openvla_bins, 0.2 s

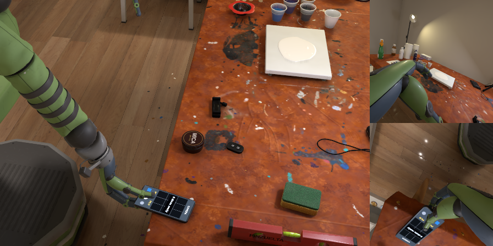R -101 198 1163, 89 44 13, -40 60 69, 24, tips 15 22 147, 23 61 143, 6 61 143. L -105 -409 1489, 61 79 6, -74 60 -31, 118, tips 15 27 141, 23 -110 144, 6 -110 144. Camera 953, 2 -72 -69

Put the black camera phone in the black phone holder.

130 128 128 128 128 128 49 128 123 128 128 130 129 128 128 129 128 128 128 128 128 128 255 128 128 128 128 128 128 128 128 128
